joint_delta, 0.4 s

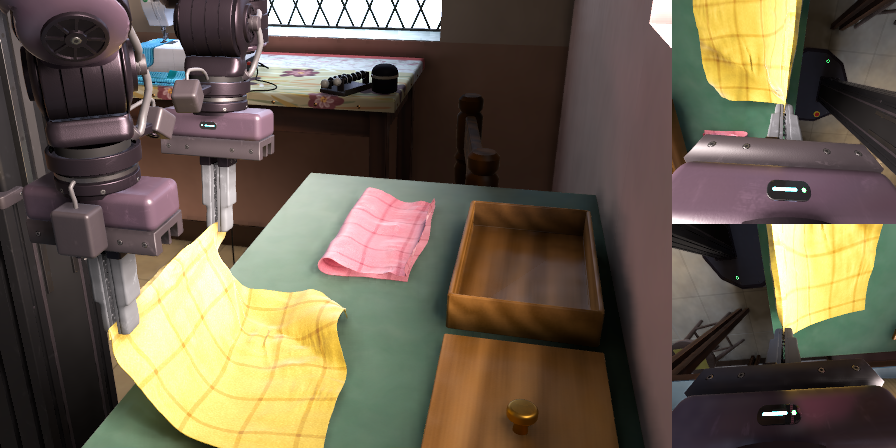R joints 60 74 -122 125 -37 -37 34, 204 -274 111, 0 1 -100, 100 0 0, 2. L joints -10 12 -54 106 -30 -83 -6, 205 -63 111, 0 -13 -99, -100 0 0, 2. Torso joints 930. Base. Camera 514 -738 428, -23 88 -41, 97 25 -1

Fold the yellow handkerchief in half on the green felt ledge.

R487547488549519469471502 L489525462544513480527498
